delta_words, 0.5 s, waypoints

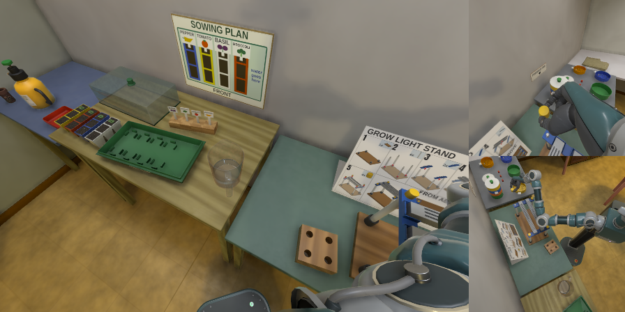R 767 276 93, 13 78 62, 98 -1 -19, 8, tips 15 31 124, 15 64 125, 7 45 63, -10 43 56, -22 42 50. Base. Head -15 52. Camera 738, 0 79 61, 100 0 0

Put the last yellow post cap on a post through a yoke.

R right 4 down 103 near 52 tipaway 0 close 8t501517494i504483494m500500500r500500500l501498502 B500501499 E500499
